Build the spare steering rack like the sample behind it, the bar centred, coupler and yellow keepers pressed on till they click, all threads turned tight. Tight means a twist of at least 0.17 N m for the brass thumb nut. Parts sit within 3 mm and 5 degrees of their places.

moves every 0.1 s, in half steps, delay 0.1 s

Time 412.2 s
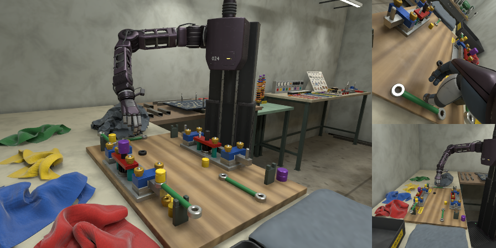C515 R453566460499600502550502413026t513520604i520558605m506559606r492534555l482532550e435480530

R474528512496484500500
R482528510497488498500
R492516505
hold
hold
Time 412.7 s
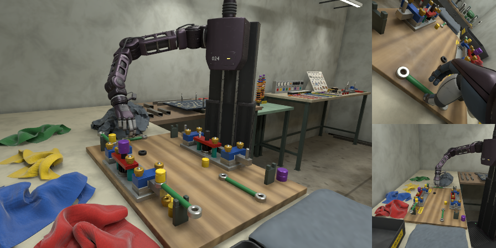C515 R447571463501600500559500419026t513520604i520558605m506559606r492534555l482532550e436488533

R502498501
R502502501t500501500m500498499
R502518501501500503500i500499500m500499499
R503530499
R503526499
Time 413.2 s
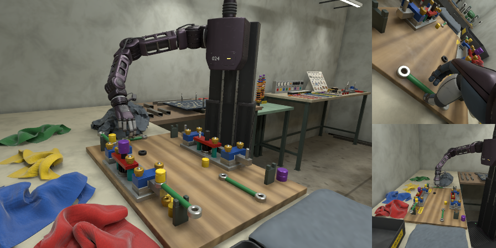C515 R447572463500600500559500419025t513520604i520558605m506557605r492534555l482532550e436489533

hold
hold
Rt500501500
Rt500505500i500496500m500496500
hold
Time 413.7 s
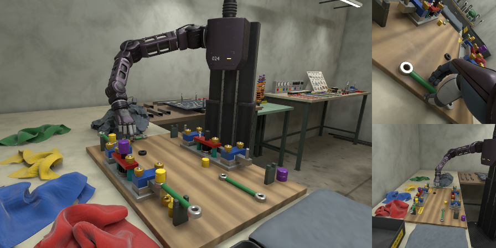C515 R447575462499600500559500419024t513521604i520557605m506558605r492534555l482532550e437491532

Rt500505500m500496500
Rt500505500i500496500m500496500
Rt500505500i500496501m500496501
Rt500506499i500496500m500496500
Rt500507500i500495500m500495500
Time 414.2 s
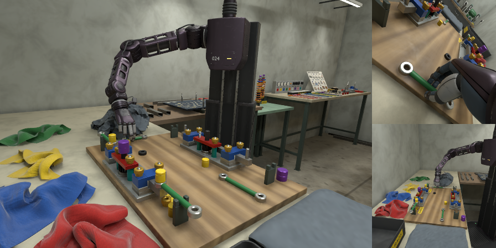C515 R447575463499600500559501419012t513526605i520551606m506551606r492534555l482532550e437491532

Rt500504500i500493500m500494500
Rt500502500i500498500m500499500
Rt500506497i499497498m499498498r500500499
Rt501512495i498497497m499497497r500500498l500501498
Rt502515495i498495498m499495497l501500498
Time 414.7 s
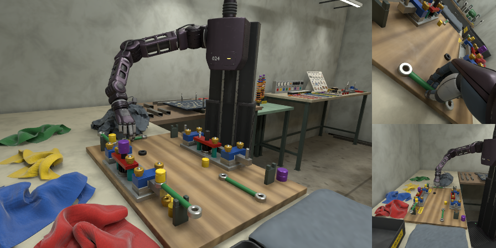C515 R447575463499600500559500419008t512527605i520548606m505549605r492534555l482533550e437491532

Rt502513496r500500497l501500498
Ri499494498l501500498
R503498499r500500498
Rr500500498l500500498
R503494499
R503490499t501512496r500500498l500500498
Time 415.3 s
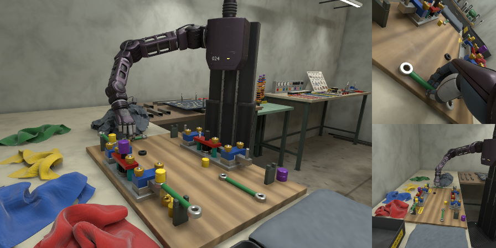C515 R447575463499600500559501419007t512529604i520549605m505549605r492534551l483533546e437491532

R511482502500492500500
R522472506500480500500r500500498
R543464510500460500500
R565462516500438500500
R581462521500424500500e501488479
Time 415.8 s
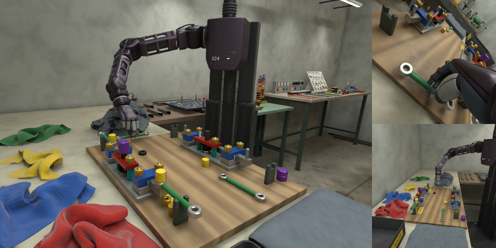C515 R451571464499600500569501427007t512529604i520549605m505549605r492533549l482533544e436489532

R585462522500418500500e503486472
R586464520502418501500e507488462
R586464520502418501500e509488459
R585464522500418500500e512488449
R585464522501420498500
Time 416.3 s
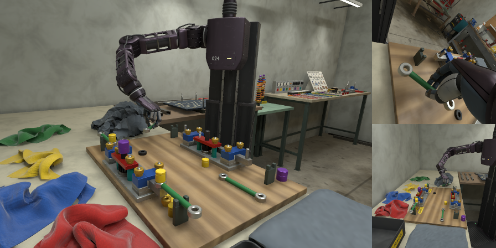C515 R471562468499600500599501486007t512529604i520549605m505549605r492533549l482533544e437486525

R585466522503420499500
R584466521502422501500
R568480518500434500500
R548502513500454500500e523500455
R528512508500474500500
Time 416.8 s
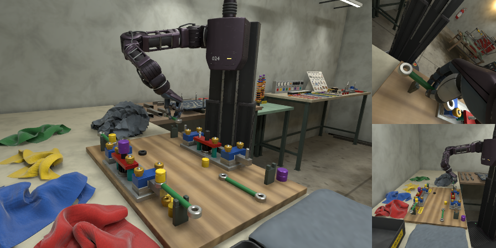C515 R492555474499600499585501553007t512529604i520549605m505549605r492533549l482533544e443484509

R514508504
R506502501501498498500
hold
R502498501
R502498501499500502500
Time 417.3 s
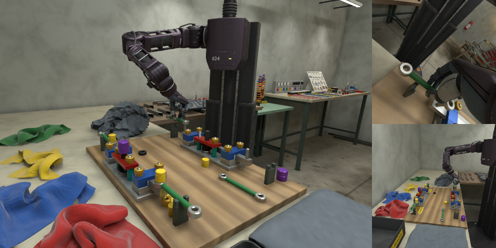C515 R494556474500600500580500560007t512529604i520549605m505549605r492533549l482533544e444484507

R501500503501500506500
R501502503503500507500
hold
hold
R502500501
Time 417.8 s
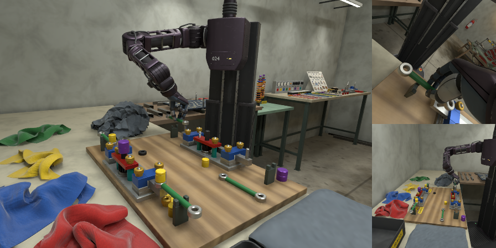C515 R494557475497600501580502560007t512529604i520549605m505549605r492533549l482533544e445484507

R503502502
R503504502
R503506502499500502500
R503506502
R503506502
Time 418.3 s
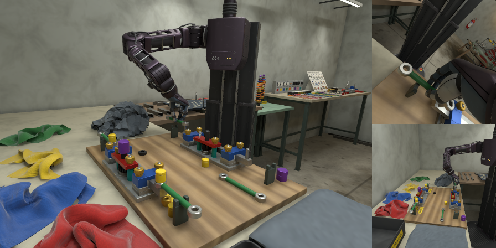C515 R494558475496600500580503560007t512529604i520549605m505549605r492533549l482533544e445485507

R503506499
R503506499
R502504501
R502502501
hold
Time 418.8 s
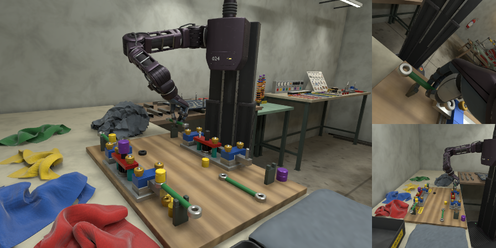C515 R494560475496600500580503560007t512529604i520549605m505549605r492533549l482533544e445486507

hold
hold
hold
R501498503
hold
R503498502
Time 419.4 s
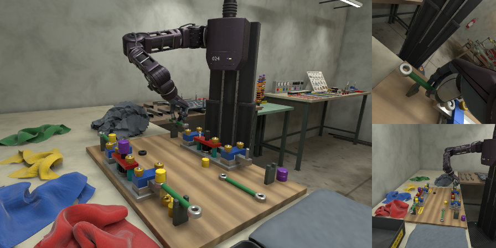C515 R494560475496600500580503560007t512529604i520549605m505549605r492533549l482533544e445486507

hold
R504498500
hold
R503498499
hold
R502500501
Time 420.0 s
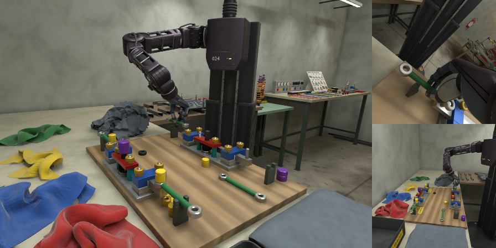C515 R494559475496600500580503560007t512529604i520549605m505549605r492533549l482533544e445486507

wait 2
R502500501
R502502501
R502504501
R502504501
hold
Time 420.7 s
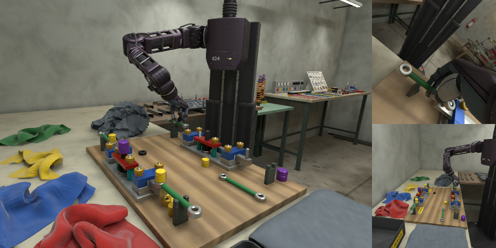C515 R494560475496600500580503560007t512529604i520549605m505549605r492533549l482533544e445486507

R503500499
Rt500511496r500501499l500501499
hold
hold
R503502502
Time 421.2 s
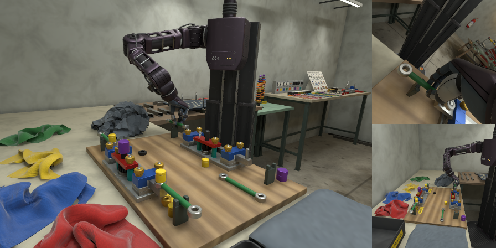C515 R494561475496600500580503560007t512529604i520549605m505549605r492534548l482534543e445487506

R503504502
R503506502
R502504501
hold
hold
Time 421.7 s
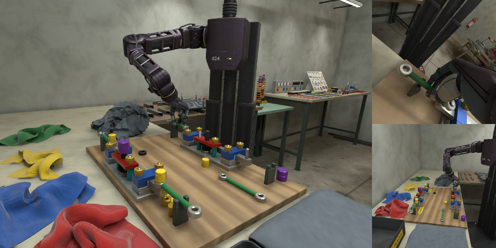C515 R494562475496600500580503560007t512529604i520549605m505549605r492534548l482534543e446487506

hold
R503502499
R503504499
R502504501
R503504502
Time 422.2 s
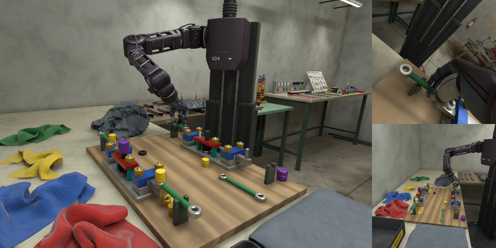C515 R494563475496600500580503559007t512529604i520549605m505549605r492534548l482534543e446488506

hold
hold
hold
R502504501
R502508501
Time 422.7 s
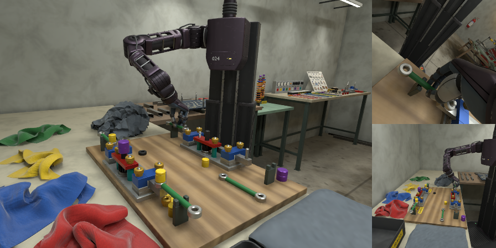C515 R494563475496600500580503559007t512529604i520549605m505549605r492534548l482534543e446488506

R502510501
R503508499
R503506499
hold
hold
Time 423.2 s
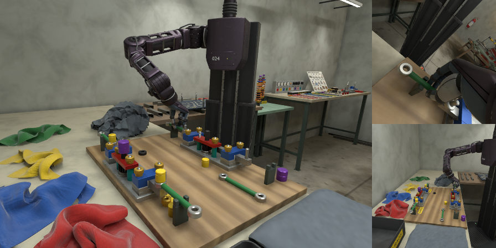C515 R494565475496600500580503559007t512528604i519548605m505549605r492534548l482534543e446489506

Rt501509498i499495499m500497499r500501499l500501500
Rt500503500i500498500m500499500r500501500
Rt500499500i500501500m500501500r500499500l500499500
Rt500497500i500503500m500503500r500499500l500499500
Rt500495500i500505500m500505500
Rt501488500i500513500m500512500r500500503l500499503
Rt501491500i500511500r500499503
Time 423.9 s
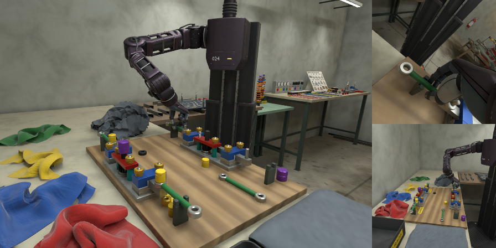C515 R494566475496600500580503560016t512524605i520552606m505553605r492534548l482534543e447490506

Rr500500506l501499505
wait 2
Rr500500502l500500502
hold
R502496501
R503476499500502500500
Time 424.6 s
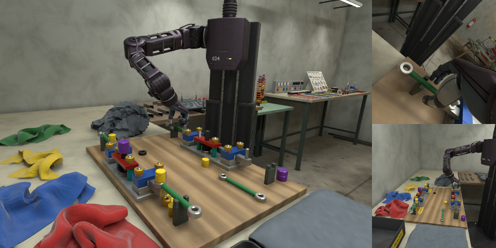C515 R494566475496600500580503560033t512516605i520562606m505562605r492534555l482532549e447490506

R506454494500506500500
R516440466500524500500e497470493
R527442432500546500500e504468482
R537460401499568497500e516484470
R544478386499580497500e524496465
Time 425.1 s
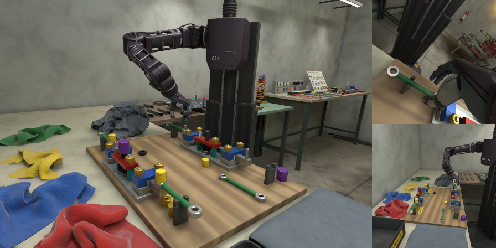C515 R496556469496600501589503546033t512516605i520562606m505562605r492534555l482532550e446484505

R546488378498584499500e530502462
R546490378498586499500e534494455
R547492377497586498500
R547492377496586500500
R548490375496586500500
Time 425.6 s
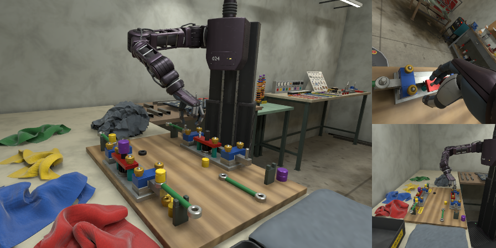C515 R507552439499600502598502478033t512516605i520562606m505562605r492534555l482532550e454483494

R548494379496584500500e578456430
R541512394496576500500e582476435
R533536415494560501500e577510451
R521562450497536501500e552554476
R508572479497516501500e534564490
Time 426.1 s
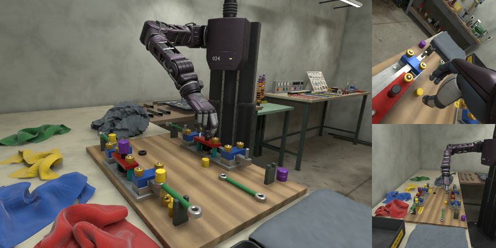C515 R517554412500600501564501423033t512516605i520562606m505562605r492534555l482532550e471479479

R499572497e522560499
R500556500
R502534501
hold
hold
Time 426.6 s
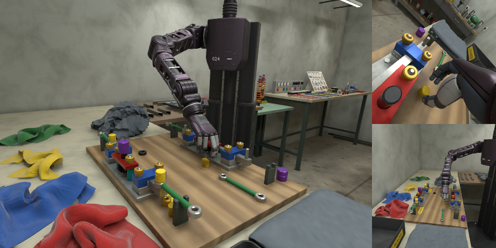C515 R518568409500600500559500419033t512516605i520562606m505562605r492534555l482532550e477491479

hold
R501516503
R501530503
R501526503
R502510501
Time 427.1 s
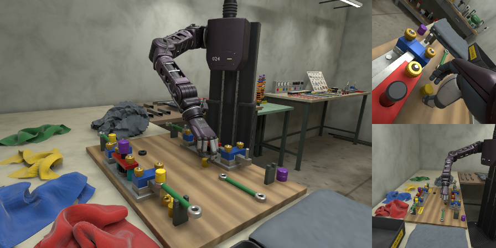C515 R518571409500600500559500419033t512516605i520562606m505562605r492534555l482532550e478494479

hold
hold
hold
Rt500505500i500494500m501496500
hold
Rt500505500i500494500m500496501
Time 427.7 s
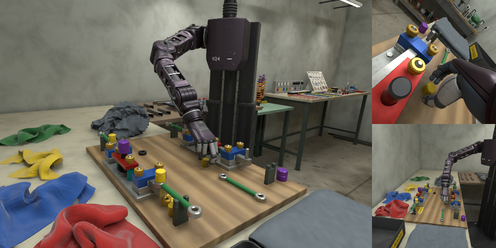C515 R518573409500600500559500419031t513517605i520561606m505561605r492534555l482532550e479495479

Rt500505500i500494500m500496500
Rt500504500i500494500m500495500
Rt500504500i500494500m500495500
Rt500499500i500499500m500495500
Rm500495500
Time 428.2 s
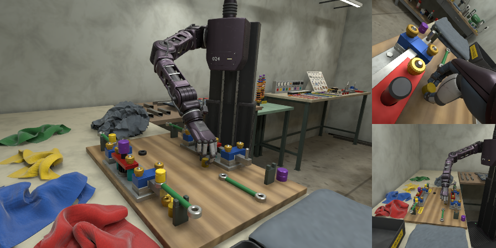C515 R518572409500600500559500419018t512523605i520552606m505554605r492534555l482532550e479495479

Rt500503499i500496499m500499499
Rt501513497i499492498m500497498r500500499l500501499
Rt502520494i499490497m499495497r500500497l501500498
Rm499494498
R502486501i498490497l501500498
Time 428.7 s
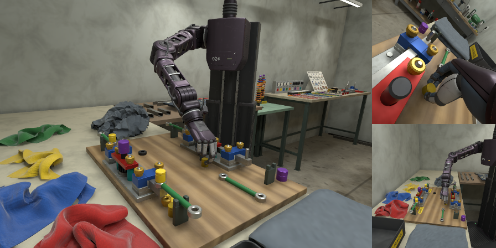C515 R518573409500600500559500419015t512524604i520551606m505552605r492534554l482533549e479495479

R502460501i498490496m500493497r500500498l500500498
R502430504499498502500i498489496r500500498
R502408508500494500500t502517495m500492497r500500498l500500498
R494410529502476501500t503518494r500500498
R485430563502450501500t503521493i497488495m500492496r499500498l500501498
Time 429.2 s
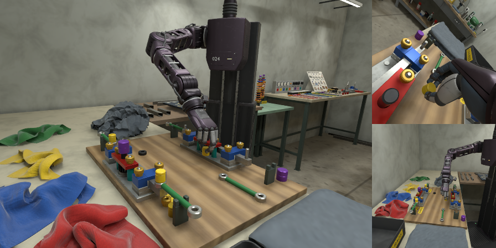C515 R518561410500600499560500420014t512524604i521551606m505552605r492533551l482533546e474486479

R476456593502424501500t503523492i497487495m500491496e425502553
R471472609501410498500r500501498e431514556
R470482611501406498500t504523492r500501499l500501499
R472486612501406498500
R472486612503406499500
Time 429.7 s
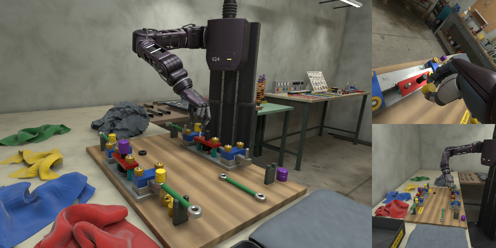C515 R511550431499600499594501467013t512525604i521550605m505551605r492534548l482534544e458484490

R472488614503406499500i496487495r500501499l500501499e472498530
R473492610502408501500
R473500605502410501500e482484517
R479516584503430499500e492482505
R489534549503458499500e503490495
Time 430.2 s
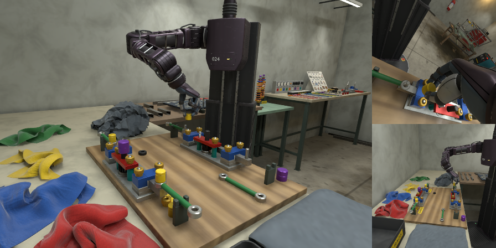C515 R504547457499600499591501542014t512524604i520551606m505551605r492535547l482535543e451484498

R497536520503482499500e508500491
R501524506e506502494
hold
R502500501
hold
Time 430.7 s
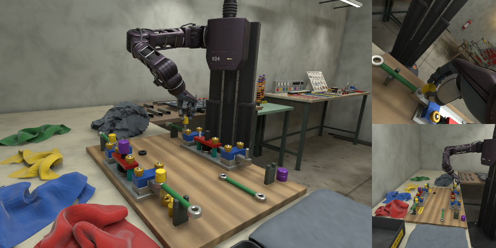C515 R502553463500600500581500559014t512524604i520551606m505551605r492535547l482535543e452483497

hold
R503502502499500502500
R502506504497500501500
R501508503497500501500
R501508503
R502506501
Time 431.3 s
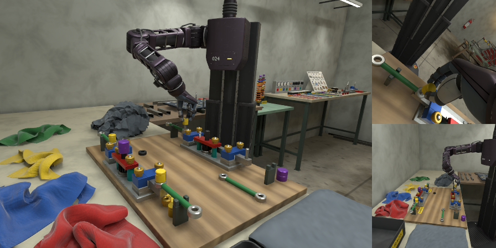C515 R502554464500600499581501559014t512524604i520551606m505551605r492535547l482535543e451483497

R503506499
R503506499
hold
R502502501
hold
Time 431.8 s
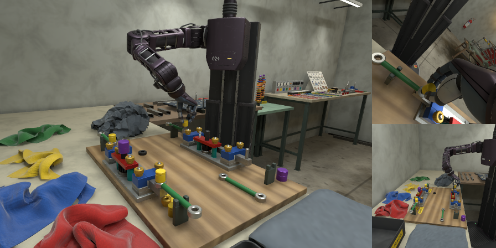C515 R502556464499600499581501559014t512524604i520551606m505551605r492535547l482535543e452484497

hold
R503500502
hold
R502502501t506535483i497480491m499486493r500501500l500500501
R502506501t509546468i495472484m499478487
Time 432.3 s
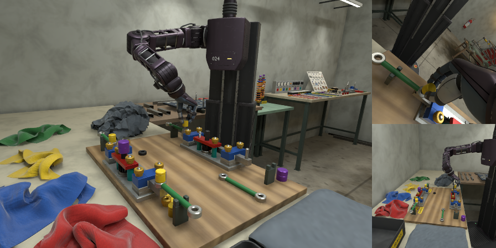C515 R502556464499600499581501559014t512524604i520551606m505551605r492535547l482535543e452484497

R502508501t509547467
R502510501i499471484
R502508501t505545468i496470483m500479487l500500499
R502506501
R502506501
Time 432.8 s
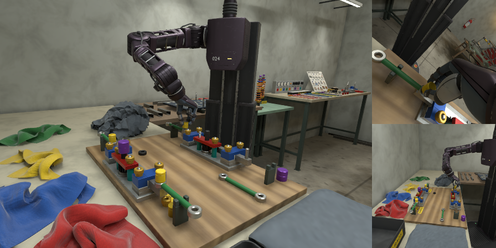C515 R502558464500600499581501559012t515526604i520551606m504550605r492536547l481535543e452486497

R501508503
R501508503
R501508503
R502510501
R502514501
